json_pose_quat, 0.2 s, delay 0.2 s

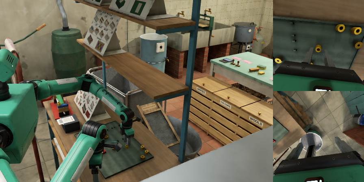R 506 -280 1186, 0 0 -100, 0 -100 0, 110. L 634 278 913, -1 0 -100, 41 -91 0, 36. Base. Camera 621 -1097 1957, 5 90 -44, 100 -5 0
{"right": {"position": [0.506, -0.280, 1.186], "rotation": [0.000, -1.000, 0.000, 0.001], "gripper": 0.110}, "left": {"position": [0.634, 0.278, 0.913], "rotation": [0.000, -0.978, -0.208, 0.005], "gripper": 0.036}, "base": [0.000, 0.000, 0.000]}

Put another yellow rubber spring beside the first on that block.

{"right": {"position": [0.505, -0.280, 1.186]}, "left": {"position": [0.634, 0.277, 0.886], "rotation": [0.000, -0.978, -0.208, 0.004]}}
